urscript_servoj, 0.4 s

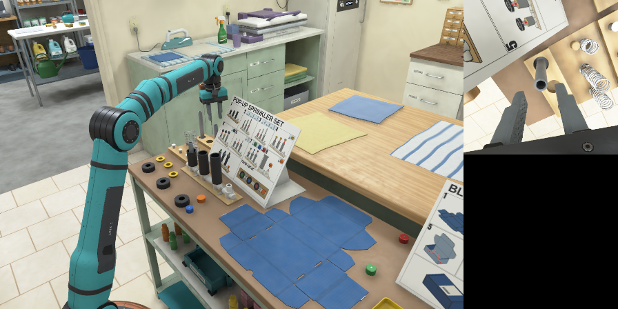R joints -2 22 69 0 89 -50, 877 24 166, 0 0 -100, -79 62 0, 35. Base. Camera -327 -784 793, 74 45 -49, 50 -87 -4
servoj([-0.0307, 0.3831, 1.1966, -0.0036, 1.5572, -0.8748])
rq_move(174)
set_base([0.000, 0.000, 0.0000])

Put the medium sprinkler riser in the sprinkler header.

servoj([-0.0309, 0.3808, 1.2575, -0.0036, 1.4988, -0.8740])
set_base([0.000, 0.000, 0.0002])
